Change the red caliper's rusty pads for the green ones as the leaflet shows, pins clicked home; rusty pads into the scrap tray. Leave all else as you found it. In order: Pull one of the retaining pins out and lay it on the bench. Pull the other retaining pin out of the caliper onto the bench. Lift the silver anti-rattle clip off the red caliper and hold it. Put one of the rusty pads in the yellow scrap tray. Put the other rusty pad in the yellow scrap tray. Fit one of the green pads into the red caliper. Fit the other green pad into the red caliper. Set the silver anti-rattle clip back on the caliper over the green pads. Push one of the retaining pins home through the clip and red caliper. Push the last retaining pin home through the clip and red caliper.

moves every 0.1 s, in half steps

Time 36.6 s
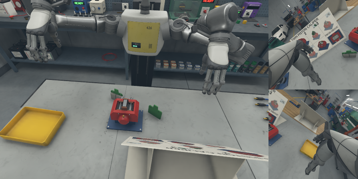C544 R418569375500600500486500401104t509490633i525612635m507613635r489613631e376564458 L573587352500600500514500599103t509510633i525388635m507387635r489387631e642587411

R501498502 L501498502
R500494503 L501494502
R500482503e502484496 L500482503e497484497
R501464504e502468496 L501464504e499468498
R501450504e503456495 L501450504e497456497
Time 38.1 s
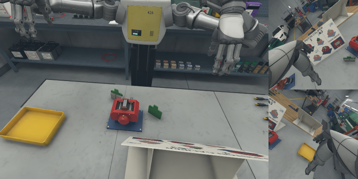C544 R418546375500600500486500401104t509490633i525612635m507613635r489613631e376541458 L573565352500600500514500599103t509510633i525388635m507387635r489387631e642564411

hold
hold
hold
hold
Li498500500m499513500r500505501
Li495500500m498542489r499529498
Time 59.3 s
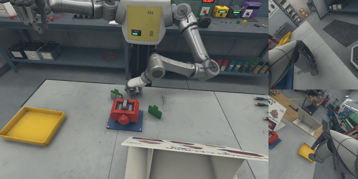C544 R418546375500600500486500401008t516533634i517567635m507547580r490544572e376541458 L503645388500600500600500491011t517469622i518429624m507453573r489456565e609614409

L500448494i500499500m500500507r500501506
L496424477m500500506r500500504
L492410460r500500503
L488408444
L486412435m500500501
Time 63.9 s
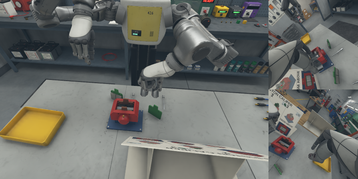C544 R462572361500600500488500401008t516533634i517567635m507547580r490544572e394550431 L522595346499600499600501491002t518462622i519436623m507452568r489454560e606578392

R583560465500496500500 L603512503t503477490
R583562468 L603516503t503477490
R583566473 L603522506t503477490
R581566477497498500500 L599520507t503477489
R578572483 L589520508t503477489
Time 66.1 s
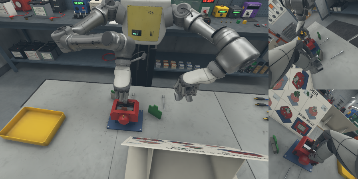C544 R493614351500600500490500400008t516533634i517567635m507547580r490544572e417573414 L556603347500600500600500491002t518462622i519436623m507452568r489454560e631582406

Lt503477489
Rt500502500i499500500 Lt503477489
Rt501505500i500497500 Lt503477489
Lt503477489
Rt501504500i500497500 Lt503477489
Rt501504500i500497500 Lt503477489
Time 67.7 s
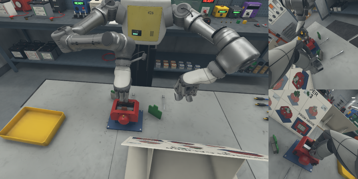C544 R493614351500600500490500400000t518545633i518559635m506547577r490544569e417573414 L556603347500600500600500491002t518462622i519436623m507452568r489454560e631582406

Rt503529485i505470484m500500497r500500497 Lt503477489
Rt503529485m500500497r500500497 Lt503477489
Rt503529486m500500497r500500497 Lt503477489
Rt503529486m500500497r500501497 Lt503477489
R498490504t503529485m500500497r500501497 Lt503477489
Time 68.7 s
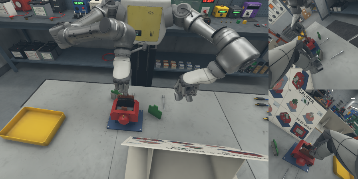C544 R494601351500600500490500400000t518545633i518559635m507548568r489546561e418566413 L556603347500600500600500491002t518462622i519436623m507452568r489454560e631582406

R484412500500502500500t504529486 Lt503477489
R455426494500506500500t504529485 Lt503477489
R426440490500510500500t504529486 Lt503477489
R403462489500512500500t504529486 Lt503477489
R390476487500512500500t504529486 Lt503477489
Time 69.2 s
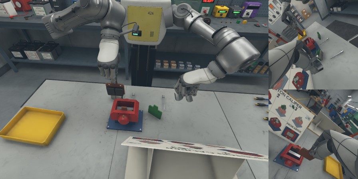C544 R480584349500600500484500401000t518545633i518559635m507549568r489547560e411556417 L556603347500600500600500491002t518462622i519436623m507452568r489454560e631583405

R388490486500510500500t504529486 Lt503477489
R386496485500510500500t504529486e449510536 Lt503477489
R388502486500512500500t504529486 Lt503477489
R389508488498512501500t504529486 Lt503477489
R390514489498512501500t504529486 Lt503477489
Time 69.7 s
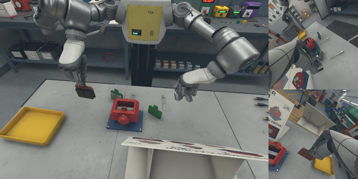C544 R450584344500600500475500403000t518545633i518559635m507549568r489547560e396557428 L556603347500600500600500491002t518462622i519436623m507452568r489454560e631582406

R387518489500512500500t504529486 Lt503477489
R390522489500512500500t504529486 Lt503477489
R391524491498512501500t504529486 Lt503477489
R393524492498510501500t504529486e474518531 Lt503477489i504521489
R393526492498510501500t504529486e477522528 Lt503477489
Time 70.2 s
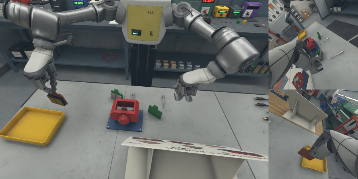C544 R421591341500600500465500406000t518545633i518559635m507549568r489547560e387560438 L556603347500600500600500491002t517463622i519436623m507452568r489454560e631582406

R394528491498510501500t504529486 Lt502477489
R393528490498512501500t504529486 Lt502477489
R394530491500512500500t504529486 Lt502477489
R396532493498510501500t504529486 Lt502477489
R397538491498510501500t504529486 Lt502477489
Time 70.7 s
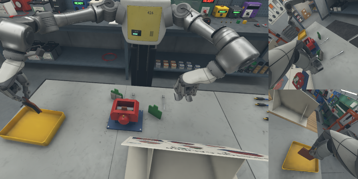C544 R392600337500600501456501410000t518545633i518559635m507549568r489547560e382563444 L556603347500600500600500491002t517463622i519436624m507452568r489454560e631582406

R406546492498510501500t504529486 Lt502477489
R425564493498510501500t504529486 Lt502477489
R451574495498508501500t504529486 Lt502477489
R479576500t504529486 L503498503t502477489
R497568503t504529486 Lt502477489
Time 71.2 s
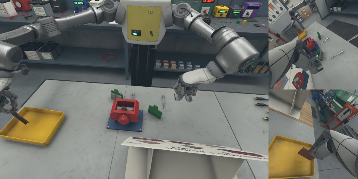C544 R375617335501600501449501414000t518545633i518559635m507549568r489547560e382570445 L556603347500600500600500491002t518463622i519436624m507452568r489454560e631582406

R505552503t504529486 Lt502477489
R504532502t504529486 Lt502477489
R504514502t504529486 Lt502477489
Rt504529486 Lt502477489
R503498503t504529486 Lt502477489
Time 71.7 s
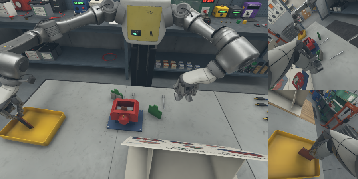C544 R375626336500600500450500414000t518545633i518559635m507549568r489547560e383574445 L556603347500600500600500491002t518463622i519436624m507452568r489454560e631582406

Rt504529486 Lt502477489
Rt502519492i503479491 Lt502477489
Rt501505498i501495498 Lt502477489
Rt500499500i499500500 Lt502477489
Ri498501500 Lt502477489
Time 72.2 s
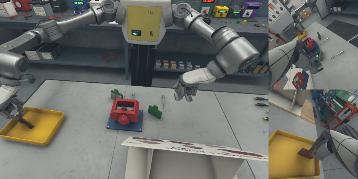C544 R375626335500600500450500414000t517543634i519561635m507548568r489547560e383574445 L556603347500600500600500491002t518463622i519436624m507452568r489454560e631582406

Rt500499500 Lt502477489
Ri499501500 Lt502477489
R501490502t500497499i499503499 Lt502477489
R501466502t499492500i499508499m500499505r500498504 Lt502477489
R513442502t499491500i499507500r500497507e503484495 Lt502477489
R539428506500496500500t499494501i499504501m500499508r500497507e503482492 Lt501477489
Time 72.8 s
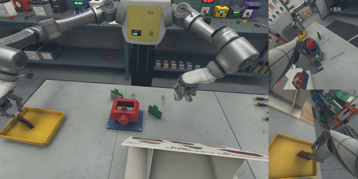C544 R377618335500600500450500414008t516534634i517569635m507547572r489544565e382571445 L556603347500600500600500491002t518463622i519436624m507452568r489454560e631582406

R566428506500492500500i499500501m500500505r500499506 Lt501477489
R589436505500488500500m500501504r500500504 Lt501477489
R605450505500488500500m500500502r500500503 Lt501477489
R610462505500488500500m500500502 Lt501477489
R613466505502488499500m500500502 Lt501477489i504521488
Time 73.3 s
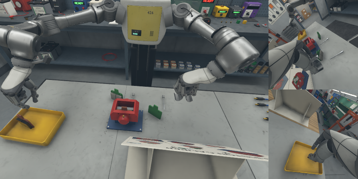C544 R401604336499600499459499409009t516533634i517568636m507547578r489543571e383566443 L556603347500600500600500491002t517463622i519436624m507452568r489454560e631582406

R616470505502488499500m500500502 Lt501477489
R616472505502486499500m500500502 Lt501477489
R616474505502484499500 Lt501477489
R614478507502486499500e537502457 Lt501477489
R616482505500486500500e543508455 Lt501477489
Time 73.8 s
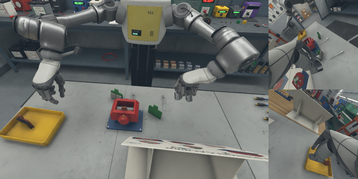C544 R432598337500600500470500405009t516533634i516568636m507547580r489543571e390564435 L556603347500600500600500491002t518462622i521436624m507452568r489454560e631582406

R615488504500486500500e544504454 Lt501477489
R615492504500488500500e550502451 Lt501477489
R614496507502488499500 Lt502477489
R616492505502488499500 Lt502477489
R614502507500490500500 Lt502477489
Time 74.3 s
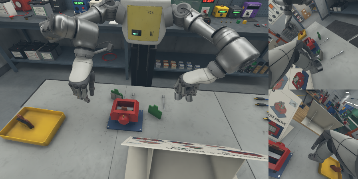C544 R462597338500600500481500402009t516533634i516568636m507547580r489543571e402564423 L556603347500600500600500491002t518462622i521436624m507452568r489454560e631582406

R613506505500490500500 Lt502477489
R613512505500490500500 Lt502477489
R607524505499490498500e571520460 Lt502477489
R595536505499492498500 Lt502477489
R562550504499494498500 Lt502477489
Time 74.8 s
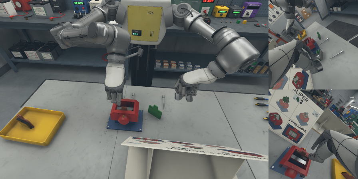C544 R490604339500600500489500401009t516533634i516568636m507547580r489543571e419567413 L556603347500600500600500491002t518462622i521436624m507452568r489454560e631582406

R532554504499496498500 Lt502477489
R510552505 Lt502477489
R498540504 Lt502477489
R497522503 Lt502477489
Lt502477489
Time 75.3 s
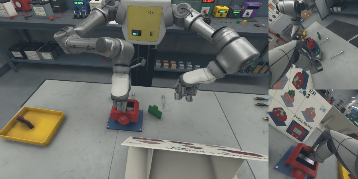C544 R492614339500600500490500400009t516533634i516568636m507547580r489543571e421573412 L556603347500600500600500491002t518462622i521436624m507452568r489454560e631582406

Lt502477489
Lt503477489
Rt500503500i500497500 Lt503477489
Rt501505500i501494500 Lt503477489
Rt501505500i501494500 Lt503477489
Rt501505500i501494500 Lt503477489
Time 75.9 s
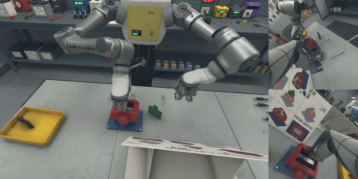C544 R492614339500600500490500400002t516537634i517563636m507547580r489543571e421573412 L556603347500600500600500491002t518462622i521436624m507452568r489454560e631582406

Rt501504500i501494500 Lt503477489
Rt501504500i501494500 Lt503477489
Rt501504500i500497499 Lt503477489
Rt500502500i500496499 Lt503477489
R498498504t501514495i502483493m500500498r500500499 Lt503477489i502521488
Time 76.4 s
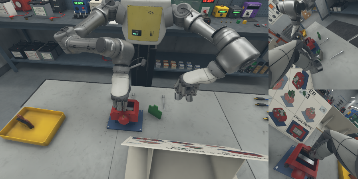C544 R492614339500600500490500400000t517541635i518559636m507547580r489543571e421573412 L556603347500600500600500491002t518462622i521436624m507452568r489454560e631582406

Rt503526488i505472486m500500496r500500497 Lt503477489
Rt504533483i507466481 Lt503477489
Rt504533483m500500497r500500497 Lt504477489
Rt504533484i507465481m500500497r500500497
Rt504532484m500500497r500500497
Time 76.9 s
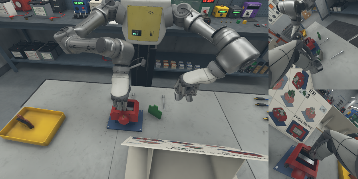C544 R492614339500600500490500400000t517543634i518557636m507547575r489543567e421573412 L556603347500600500600500491002t518462622i520436624m507452568r489454560e631582406

Rt504532484m500500497r500501497
R498490504t503532484m500500497r500501497
R498472504t503532484m500500497r500501497
R500448503t503532484m500500497r500501497
R500426503t504533484m500501497r500501498e509468492
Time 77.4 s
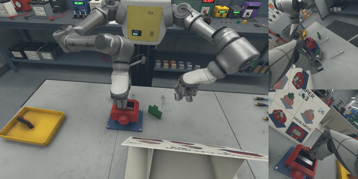C544 R492609339500600500490500400000t517542634i518557636m507547570r489545562e421570412 L556603347500600500600500491002t518462622i520436624m507452568r489454560e631582406

R498416504t504533484r500502499e509462492
R495414504t504533484e508460493
R484418503501502502500t503533484
R456430501501508502500t503533484
R423442500500514500500t503533484
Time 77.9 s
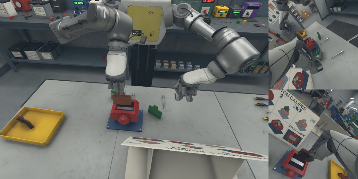C544 R489589339500600500488500401000t517542634i518557636m507548568r489547561e420559412 L556603347500600500600500491002t518462622i520436624m507452568r489454560e631582406

R399460500500516500500t503533484
R388474499500514500500t503533484
R385490496500514500500t503533484e447506533
R388504493500514500500t503533484
R390516492500514500500t503533484
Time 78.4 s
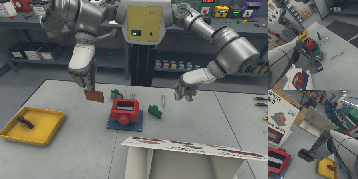C544 R460584337500600500475500403000t517542634i518557636m507548568r489547561e406557421 L556603347500600500600500491002t518462622i520436624m507452568r489454560e631582406

R391524491500514500500t503533484
R391530491500512500500t503533484
R393534492500512500500t503533484
R394534494498512501500t503533484e468524530
R394534494498512501500t503533484
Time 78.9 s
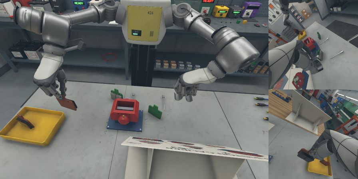C544 R432593334500600500464500407000t517542634i518557636m507548568r489547561e394561430 L556603347500600500600500491002t518462622i520436624m507452568r489454560e631582406

R394534494500514500500t503533484
R394534494500514500500t503533484
R397538497498512501500t503533484
R405550498498512501500t503533484
R425566499498512501500t503533484
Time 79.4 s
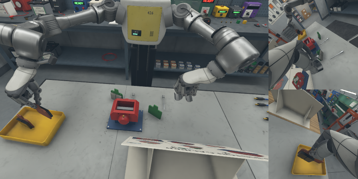C544 R404604332500600500453500412000t517542634i518557636m507548568r489547561e388565437 L556603347500600500600500491002t518462622i520436624m507452568r489454560e631582406

R450578501498510501500t503533484
R477578501t503533484
R494570502t503533484e509546498
R503552503t503533484e509538498
R504534505t503533484
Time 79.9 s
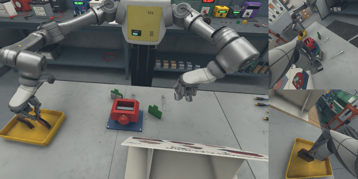C544 R397624332500600500449500414000t517542634i518557636m507548568r489547561e387575439 L556603347500600500600500491002t518462622i520436624m507452568r489454560e631582406

R503512503t503533484
R503500503t503533484
Rt503533484
Rt503533484
R501498502t501522491i504476490 L507494502
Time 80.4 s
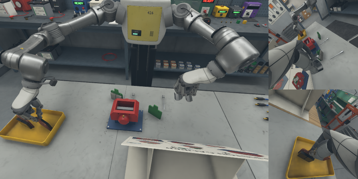C544 R397626332500600500449500414000t517542634i518557636m507548568r489547561e387576440 L556603347500600500600500491002t518462622i520436624m507452568r489454560e631582406

Rt500505498i501494498 L527484500
R503496503t500499500i499500500 L551474498
Ri499501500 L578468493
Rt500500499 L599466489
Rt500500499i500501500 L609476482
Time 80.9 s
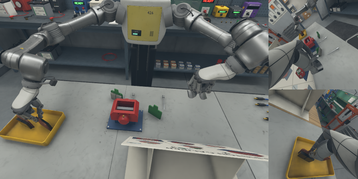C544 R397625332500600500449500414000t517539634i518558636m507548568r489547561e387576440 L571597345500600500600500491002t518462622i520436624m507452568r489454560e638578409

R501490502t500498500i500506500 L609492479
R501470502t499495500i498515500m500499504r500498504 L609508482
R508446503t499492500i499516497m500498508r500499506 L599514489e520488517
R532428507500502500500t499495500i499509498m500497506r500499506 L578514496
R556424510t500499500i500501499m500500506r500499506 L552510499
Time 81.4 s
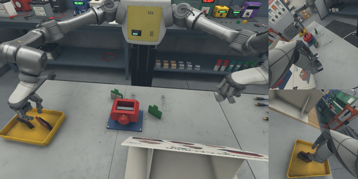C544 R400616332500600499449499414011t515532634i517571634m507546575r489545566e387571439 L597598341499600500600501491002t518462622i520436624m507452568r489454560e645574415

R579434511500504500500i500497501m500501504 L527506500
R593450512m500501504r500499503
R603462512502504499500
R607468510503506500500
R609474509503506500500m500500501e550498451
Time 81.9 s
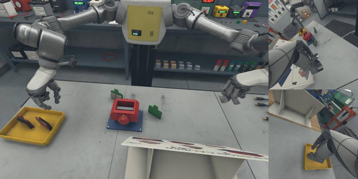C544 R424603335500600499445499416008t516533634i517568635m507547579r489544571e393565431 L601599341500600500600500491002t518462622i520436624m507452568r489454560e645574415

R610480508502506499500e553500448
R610492511500506500500e559502449
R610500513500504500500
R611500515500504500500
R608506520
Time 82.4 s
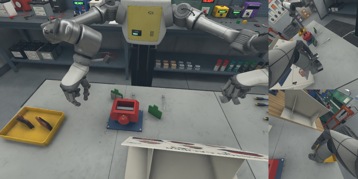C544 R454602337500600499441499419008t516533634i517568635m507547580r489544571e407565420 L601599341500600500600500491002t518462622i520436624m507452568r489454560e645574415

R608504520500502500500e567490458
R606504522502502499500e567476461
R606504522502502499500e571466462 Le493500492
R606506522e575472464 Le493502492
R606504522500502500500e582472466
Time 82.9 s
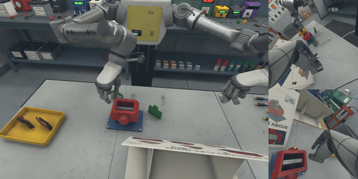C544 R483603342500600500440500420008t516533634i517568635m507547580r489544571e424559410 L601599341500600500600500491002t518462622i520436624m507452568r489454560e645574415

R605508523e586478468
R605510523e590474472
R605514523502502499500
R605520523
R603524522499502498500e596500486
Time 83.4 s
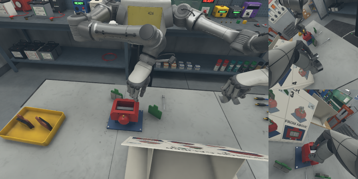C544 R511607347499600500438500421008t516533634i517568635m507547580r489544571e447554404 L601599341500600500600500491002t518462622i520436624m507452568r489454560e645574415

R595536521e594498490
R581542520499502498500e583512495
R553546515e557530496
R525536507e530528498
R505522503e513518499
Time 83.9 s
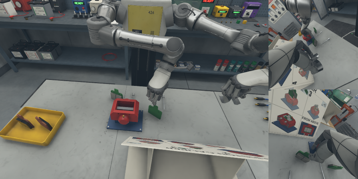C544 R529618351500600500437500422008t516533634i517568635m507547580r489544571e464557402 L601599341500600500600500491002t518462622i520436624m507452568r489454560e645574415

R498506504e504510499
hold
R498496504500500500500
hold
hold
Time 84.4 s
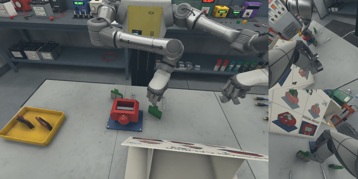C544 R529619351500600500437500422008t516533634i517568635m507547580r489544571e464558402 L601599341500600500600500491002t518462622i520436624m507452568r489454560e645574415

R497512500
R496528498
R497536500500502500500
R497532503
R497520503
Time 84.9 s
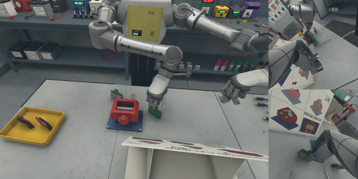C544 R529626351500600500437500423008t516533634i517568635m507547580r489544571e465562402 L601599341500600500600500491002t518462622i520436624m507452568r489454560e645574415

R497506503 L498496504
hold
R498498504
hold
Rt501503500i500496500
Rt501504500
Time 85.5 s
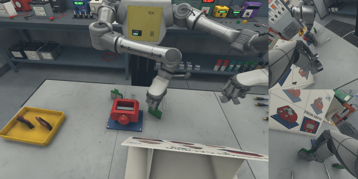C544 R529627351500600500436500423006t516535634i517566636m507547580r489544571e465562402 L601599341500600500600500491002t518462622i520436624m507452568r489454560e645574415

Ri500495500
Rt501504500i501495500
Ri501495500
Rt501503500i501495500
Rt500503500i500495500
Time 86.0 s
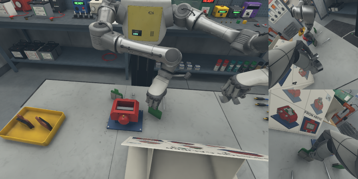C544 R529627351500600500437500423000t517540634i518560636m507547580r489544571e465562402 L601599341500600500600500491002t518462622i520436624m507452568r489454560e645574415

Rt500503501i500495500
Rt500501500i500497499
Rt501514495i503485494m500500498r500500499
Rt503526488i505474487m500500496r500500497
Rt504533483i507468482
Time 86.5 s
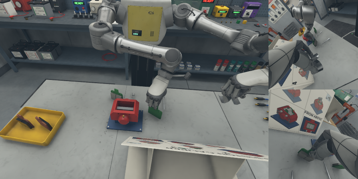C544 R529627351500600500436500423000t517542634i518557635m507547577r489544569e465562402 L601599341500600500600500491002t518462622i520436624m507452568r489454560e645574415

Rt504531484m500500496r500500497
Rt503532484i506468482m500500497r500500497
Rt504532485m500500497r500500497
Rt504532485m500500497r500501497
Rt503532485m500500497r500501497
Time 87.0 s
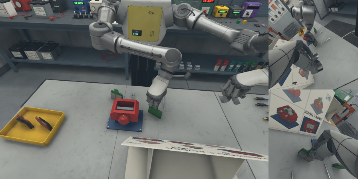C544 R529627351500600500437500423000t517542634i518556635m507547572r489544564e465562402 L601599341500600500600500491002t518462622i520436624m507452568r489454560e645574415

R498480501t503532484m500500497r500501497
R497456503t504532484m500500497r500501497
R497442503t504532484m500501498
R498444504t504532485m500501498r500501498
R500460503t504532485m500501499r500501499
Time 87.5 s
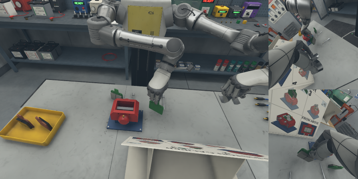C544 R529617351500600500437500423000t517542634i518556635m507548568r489546560e465557402 L601599341500600500600500491002t518462622i520436624m507452568r489454560e645574415

Rt504532484m500501499
Rt504532484
Rt504532484
R498496504t504532484
R493478504500496500500t504532484
